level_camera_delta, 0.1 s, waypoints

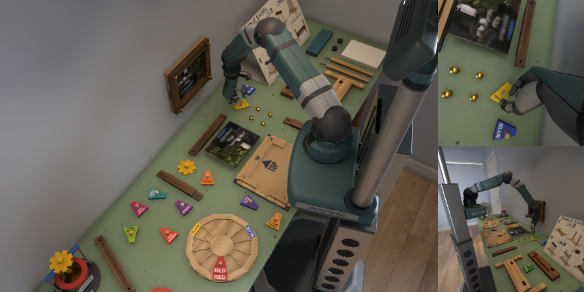R 47 1366 1276, 54 80 27, -71 60 -37, 2, tips 21 33 123, 18 57 108, 6 44 74. Base. Camera 1424, -3 80 60, 100 3 0

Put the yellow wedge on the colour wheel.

R499503500501500500501t500500500i500500500m500500500 B500500500
